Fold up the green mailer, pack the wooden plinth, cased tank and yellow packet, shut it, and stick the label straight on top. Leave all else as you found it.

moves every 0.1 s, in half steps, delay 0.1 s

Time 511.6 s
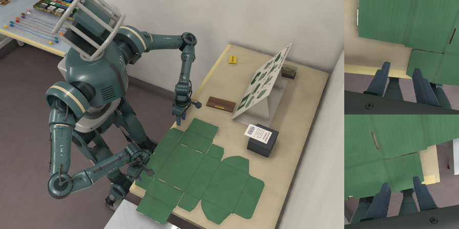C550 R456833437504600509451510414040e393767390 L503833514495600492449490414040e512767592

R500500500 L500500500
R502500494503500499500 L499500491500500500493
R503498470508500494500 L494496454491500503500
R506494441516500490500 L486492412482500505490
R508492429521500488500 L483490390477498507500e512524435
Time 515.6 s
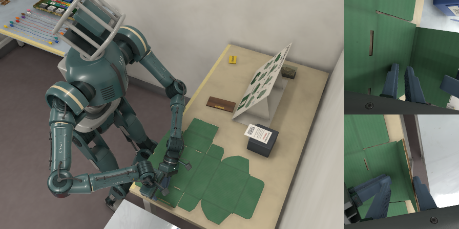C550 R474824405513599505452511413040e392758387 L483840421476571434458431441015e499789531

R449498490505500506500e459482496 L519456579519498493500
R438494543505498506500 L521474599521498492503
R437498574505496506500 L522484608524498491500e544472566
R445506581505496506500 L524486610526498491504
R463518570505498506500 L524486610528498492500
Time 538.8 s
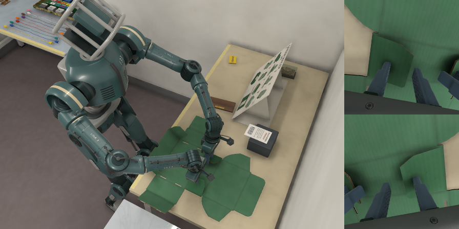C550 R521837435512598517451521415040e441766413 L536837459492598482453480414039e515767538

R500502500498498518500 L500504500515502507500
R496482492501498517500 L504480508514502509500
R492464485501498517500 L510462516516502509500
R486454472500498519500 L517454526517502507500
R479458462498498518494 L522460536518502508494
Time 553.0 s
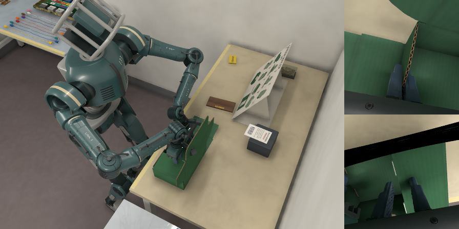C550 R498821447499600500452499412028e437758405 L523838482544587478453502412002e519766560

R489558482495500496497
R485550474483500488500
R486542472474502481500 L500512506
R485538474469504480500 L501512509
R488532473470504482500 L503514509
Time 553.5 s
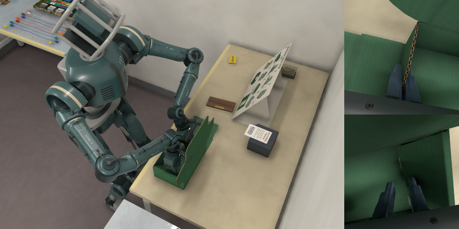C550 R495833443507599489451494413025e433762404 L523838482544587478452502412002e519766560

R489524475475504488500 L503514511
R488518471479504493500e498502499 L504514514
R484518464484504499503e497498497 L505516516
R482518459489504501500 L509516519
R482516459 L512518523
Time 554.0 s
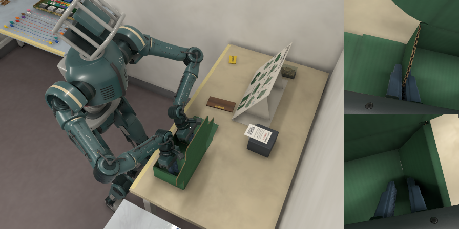C550 R493837438519593469448482416022e433763403 L523838482544587477452501412004e519766562

R482514465495504503500 L514518523
R484516472495504503500
R486520477492504498500 L514518517
R490530480487506488500
R491540482486506485500 L510516514
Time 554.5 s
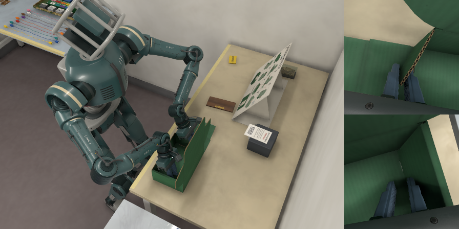C550 R492837436522592467448482417022e431763402 L523839483543587474450499414010e519766564

R493550489490504491500 L508514509
R493554489496504499500 L506514506
R489548482499504504500 L506514506
hold
L508514507
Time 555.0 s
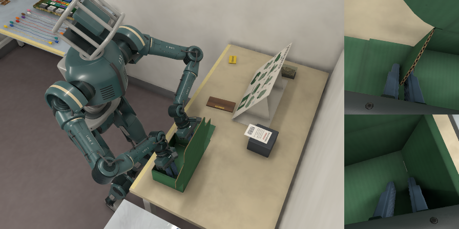C550 R493840437532586459445482419024e431767404 L523839483543587475450499413010e519766563

hold
hold
R487510475509500518500 L496512492505490497500e498504472
R484494465516496530500 L485512483505486497500
R483490461513496525500 L490514491
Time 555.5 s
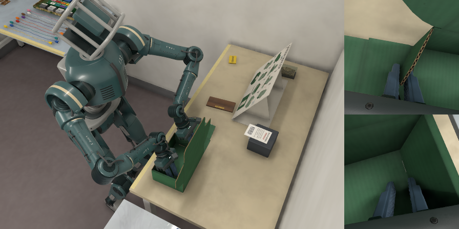C550 R492840436529588461446481418023e431766403 L522839482542587476451500413009e519766562

R483490467506498514500 L505516510
R483496474e487486488 L514518523505492497500
R486500472e489484488 L517520526
R488502477497504501500e492494493 L516520524
R491502482494504498500
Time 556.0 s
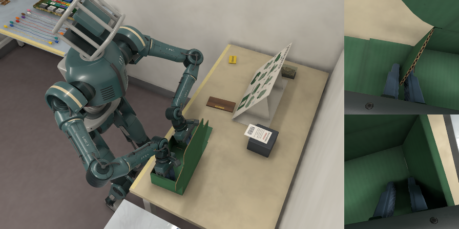C550 R489838430520593468451482415023e427761399 L520839480543587476453499412011e519767560

R497510491490502491500
R497520495488502484500 L510518516
R500526500490504486500 L507516511
R501530503493504489500 L505516506
R501532504 L505514506
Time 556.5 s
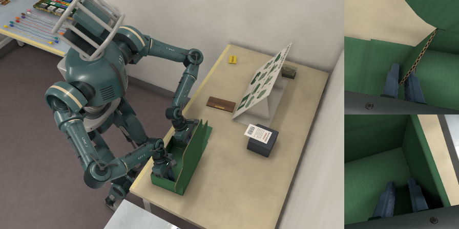C550 R489840429528589463449481416025e426763399 L520839480544587477453500412011e519767559

R499532504498502493500
hold
L508514509
R499526502502504494500 L506514506
R501512496508500507500 L494512492503490497500
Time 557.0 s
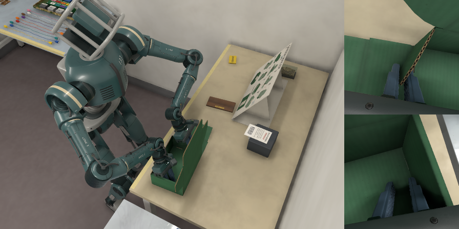C550 R489840429528587461449479416026e427764399 L519839480544587477454500411010e519767559

R502494488514496517500 L485512481503486497500
R500490475512496514500 L493516489504486495500
R492492466506500506500 L502520507
R487498467e480486485 L510524520
R487498467 L513526525
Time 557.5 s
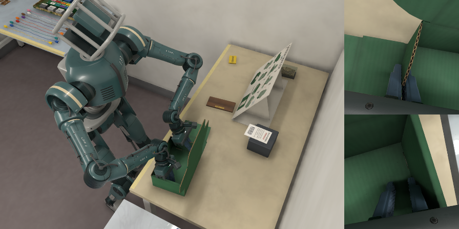C550 R489839427520593469455481413022e424760397 L517838477544588479458500409004e518769554

R489500469496504501500 L513526525
R491504476494504498500
R495510482489504488500
R497520484487504481500 L510522516
R497526489488504484500 L507520511
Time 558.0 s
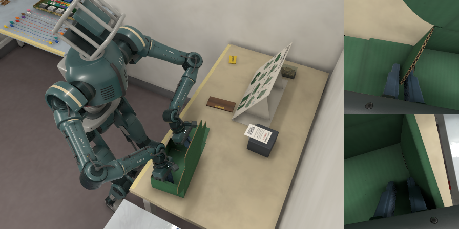C550 R488839425525591468454482413022e423761396 L517839478545587478457499409010e518769556

R502528492490506486500 L503516505
R501530492 L503516503
R501528492496504492500
hold
hold
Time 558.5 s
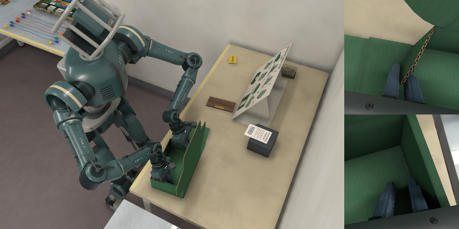C550 R488840425530588463453480414024e422763397 L517839477544587479458500409009e518769555

hold
R504518495505498491500 L501514496505492497500e496504480
R508510496511492487500 L495512488505490497500e494506467
R511504497515488486500 L491510482504488495500e491510463
R512500495515486486500 L491506481502488494519
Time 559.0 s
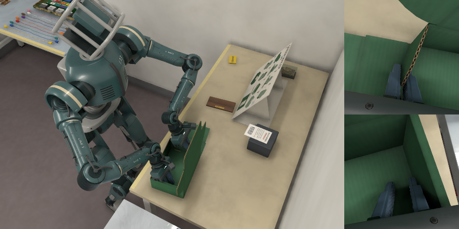C550 R489839426534589468455485412026e421762396 L516839475544588482460501408006e518769552

R510502495512490489500 L495504488
R505504497 L496496499501496498522
R503506499 L492468506505498510500
L487436508510498522507
L485418508512500529500
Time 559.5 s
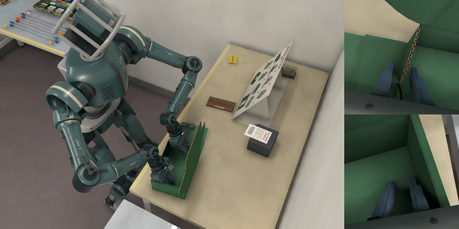C550 R490839426539589475459492409026e417761393 L513834474541590486464502407031e517769548

L486420512513500531506e517452507
L498436527513500531500
L513454546512500529506
L528480565509500526500
L538502577505500523500
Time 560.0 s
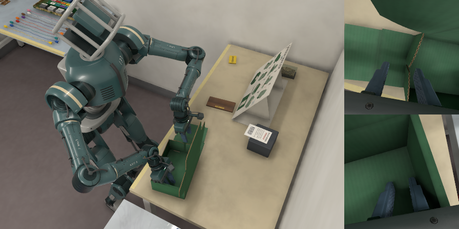C550 R490839426539589475459492409026e416761393 L513817483513599495464500407044e522758558

L542526580498500520500
L538538577488502517500
L535548574482502517500
L533554569480500517503
L531556568478500516500e468502593
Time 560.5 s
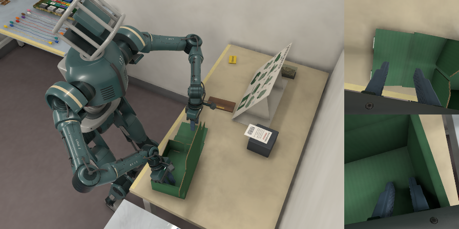C550 R490839426539589475459492409026e416761393 L521825502497599486464486408044e519760580

L528554563476500516500
L516552535472500516500
L503550503470500516497
L492532479476500509500
L487508467486500504491
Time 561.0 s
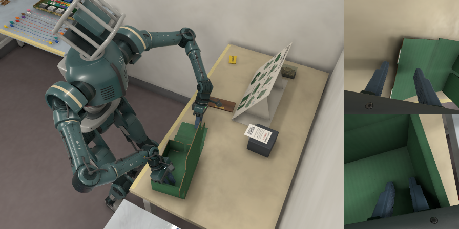C550 R490839426539589475459492409026e416761393 L525839512485592463468460414044e511763598

L487492469503500499500
L491482476516500495485
L493468481524502491500
L491458481525502489482
L488458471517500493500
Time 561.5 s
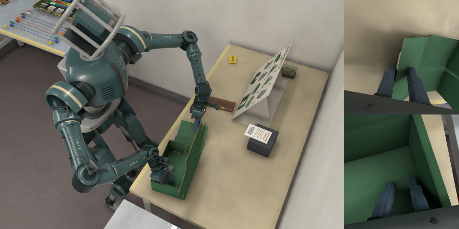C550 R490839425539589475459492409026e416761393 L523834505488595471466468412019e513764592

L486468466508500496492
L488480471503500499494
L491490481500500500495
hold
L499500497504502499500
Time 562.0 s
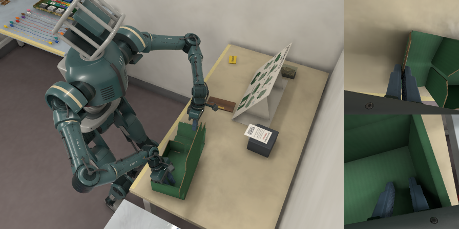C550 R490839425539589475460492409026e416761393 L520827498490596475466473410004e517762585

L496490492516502495500
L493478483529502488500e522478436
L491468476536502486490e524474411
L491466474538500485500
L488464471536502484500
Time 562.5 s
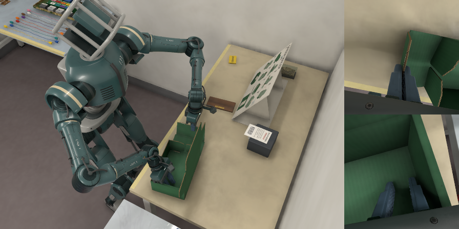C550 R490839425539589475459492409026e416761393 L519822494496600495465494407002e520759573

L486464466535504484500
L483466461532504485500
L482466457527502488500
L482468452520502490500
L480470450515504492500e483468421
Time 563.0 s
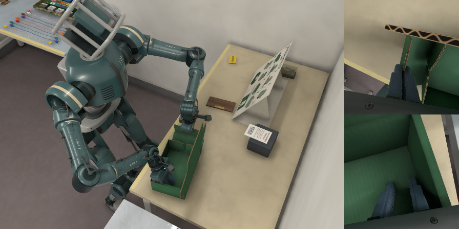C550 R490839425539589475459492409026e416761393 L515813485507597525466526410002e521754547

L478474449508504496500e482460429
L477478447503504499500e481470441
L477486447
L476492448
L484500465
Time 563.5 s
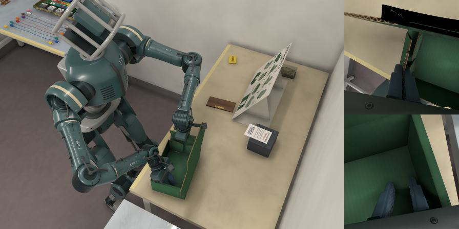C550 R490839425539589475459492409026e416761393 L510806471511594532467533412002e515747526

hold
hold
hold
R505502491503494499500 L492504487493498502510
R507498485503490499500 L484506476488494505524
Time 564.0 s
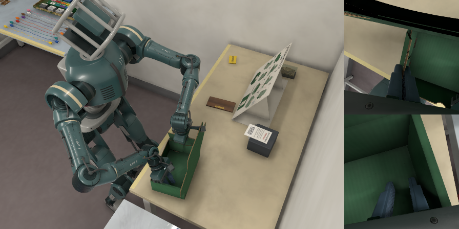C550 R490839425539589476460492408026e416760393 L509806468510595530468532411006e514747524

R506502487 L483508467486496506500
R504506495 L487512462481498507513
R503506499501498498500 L487520460477500507500
R503506499 L487528460474500511500
L488540465474500511500
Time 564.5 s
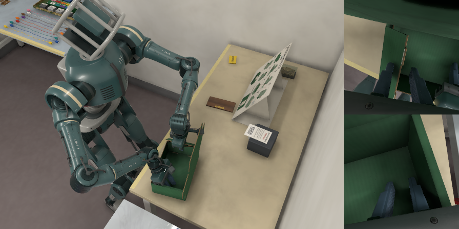C550 R491838424540589477464493407026e415760392 L505809460505599516469517406028e514750524

L489548469474500511500
L494558479483500507500e500532513
L497562491e495528503
L501564504e496528507
L506562514501500498497e498526512
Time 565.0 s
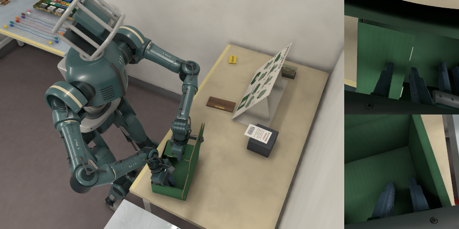C550 R491839424540589477464492407026e415760392 L504823454500600501468501405028e513758527

L509554524500500485500
L511542525501500471500
L511538526503498463500
L511536525505496464500
R501506496 L513530525506496468500
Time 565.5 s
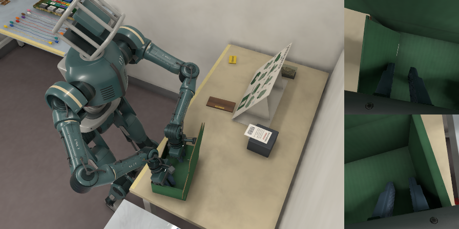C550 R491838424540589477464492407026e415760392 L506834460521598504470510405024e513762528

R500506494 L516528528508496475500
R499506491 L516518530509496484500
R497506489 L516512530507496490500
R498506487 L516508530506496495500
R498508487 L515504526
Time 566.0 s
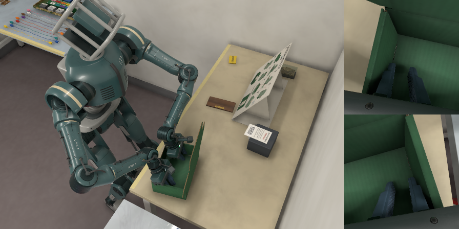C550 R490838423540589477464492407025e415760392 L508838466537593509475520405022e512763527

L514504523503498497500
L513506519502498492500
L512514514500498485500
L512522510497498478500e493506489
R496508486e495494496 L510532507497498478500
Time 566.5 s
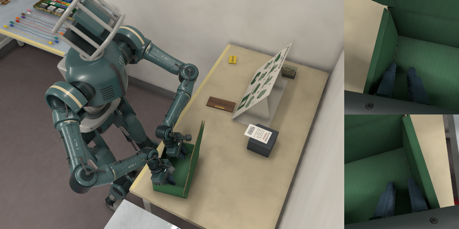C550 R491838423541589478465493407023e415760392 L508838467543590507476519405021e512763528

R497508489e497494497 L508540507500498487500
R499508491e494502498 L506536506500498494500
Re492504498
hold
hold
R504504489500498500500 L501508504485498500500
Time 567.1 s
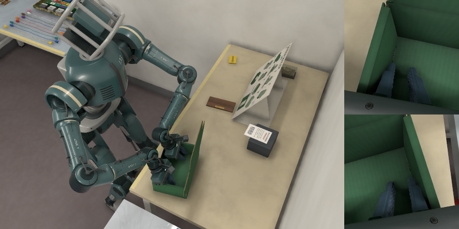C550 R491838424541589478465493407024e415759392 L509840467549587507477520405023e511763525

R511500493500494500500 L498490506475500505500
R519498514500500500500 L514488530479506502500
R523498545501508498500 L535496555488510498500
R524500562499514497500 L547498570497512497500e535476580
R524500564498516499500 L550500573499514497500e531472581
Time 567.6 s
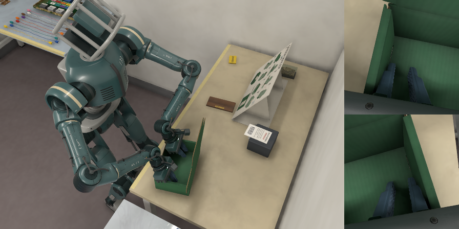C550 R494838429541589479466494406024e419760394 L510838472546588495473508404023e516762536

R524500564498516499500 L551502571501514498500e526474584
R525500567500516500500 L550502573501512498500e521476586
R525500567500514500500 L549502572500512500500
R523500568500514500500e555518553 L549502572500512500500
R523500568498516499500e553516557 L551502571501512498500
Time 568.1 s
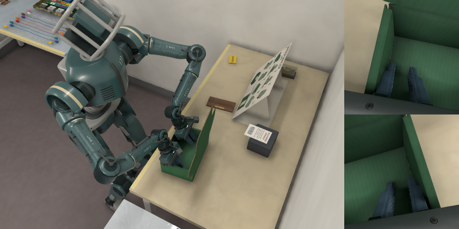C550 R500838448538589474455494411024e434766406 L521838489545588488461507408023e522756557

R524500564498514499500e549516557 L548502566501512498500
R519498546502508501500e532510539 L528500538502508501500
R513496525504504501500 L508498507501504503500
R508496509 L500496494499502502500
R503498505 L500496494
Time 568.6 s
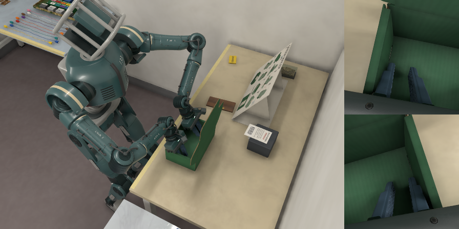C550 R505838462535589472447494415026e444769417 L528838500543589485453507412025e522752571

hold
hold
R506458506511492506500 L492456493500496513500
R512416510519484512504 L485412489502494526509
R505390504524482518500 L489388501504496528500e501430530
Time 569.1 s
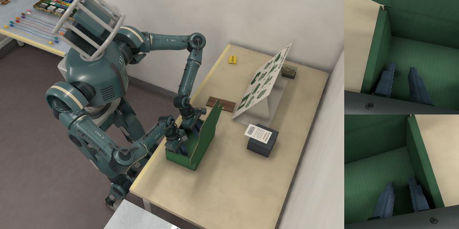C550 R506835463534590475449496414026e444768417 L528835499540590484454505411025e523750571

R485396493521480521500e494468479 L497400522504498527520e494438544
R456428473513468519500e463454446 L508436553503496518500e485460567
R425470457506452514500 L511478579504494508519
R411488449503444511500 L517502593504494501500
R407494450500442513500 L526508596502492501519
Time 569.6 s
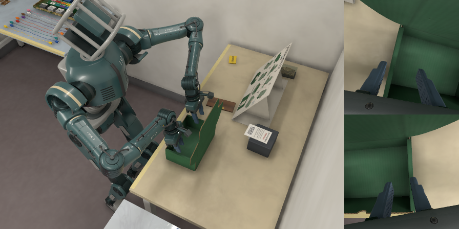C550 R499814459523597496473502404030e437756404 L527814508522597487457498410057e520738585

R411494449498442512500 L542516599502490501500
R411496449498442512500 L558524602504490501517
R409494448496442511500 L575530601504490501500e460506565
R409494448494444511500 L582536597504490501513e468506549
R411494449494442511500 L587542595504490501500e477506533
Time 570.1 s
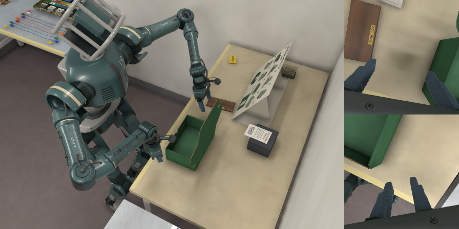C550 R475812445513599505525502403030e414751390 L539819534522597491465499406087e509740607

R411496449494442511500 L585550588502490501504e486510517
R411494449493442510500 L570564558501492498500
R409494448491442510500 L546578527
R411492449491442508500 L522556505
R416494453491446508500 L507522498502500501500
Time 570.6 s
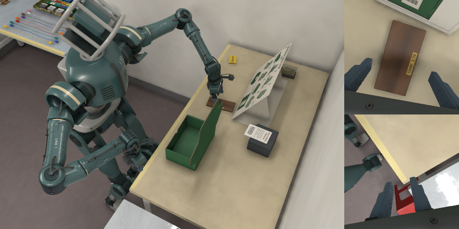C550 R452810432502600504570501429030e390747385 L557834553523597493471500404100e507743609

R446496470494466505500
R481498488499486504500 L501498498
hold
R502500501500500500500
L498500499
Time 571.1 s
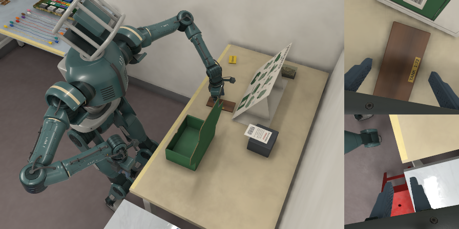C550 R441809425498600501586502449030e378745386 L558837553522597494471501404100e509744607

hold
hold
hold
L506520500500506500488
L511536499500510500465
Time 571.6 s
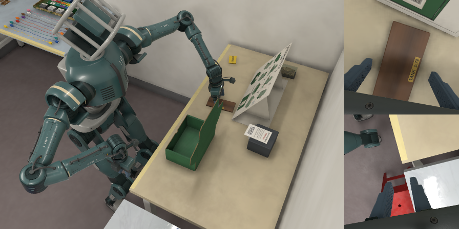C550 R441808425499600500586501449030e378745386 L558837553522597494471501404100e509744607

L506530500500508500500
hold
L500500500
hold
hold
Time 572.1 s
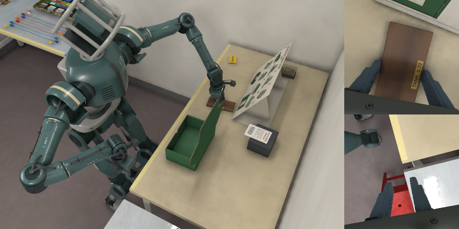C550 R440809425499600500586501449030e378745386 L559842553522597493467501406071e510746605

L500492500
L500456500500500500490
L500424500
L500438500
L500476500
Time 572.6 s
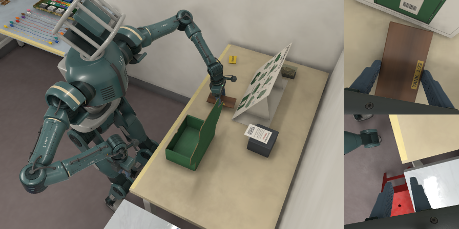C550 R441808425499600500586501449030e378745386 L559832553522597493467501406071e508744608

hold
hold
hold
hold
L469484471500524500500e499490504
L438466445500550500500e498484506
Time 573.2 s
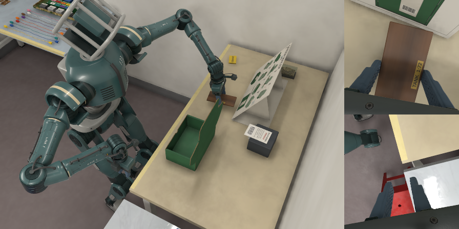C550 R441809425499600500586501449030e378745386 L559830552522597493466501406071e507743609

L423456432500560500500
L422460433499560502500
L422462433499560502500
L424460430500560500500
L427464426500560500500
